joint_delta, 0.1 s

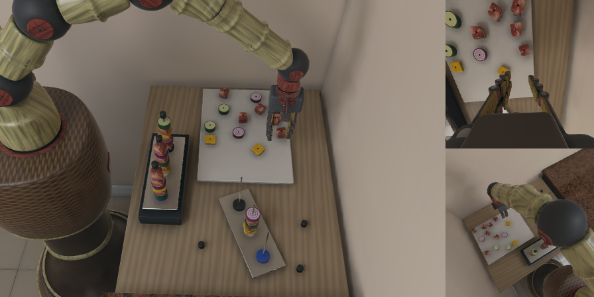R joints 0 40 26 68 0 46 -78, 730 1 113, 0 0 -100, 98 -22 0, 42. Torso joints 352. Base. Camera 439 -770 1138, 9 58 -81, 99 -13 1

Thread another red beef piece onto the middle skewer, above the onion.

R471537491466505500445500 B500500500
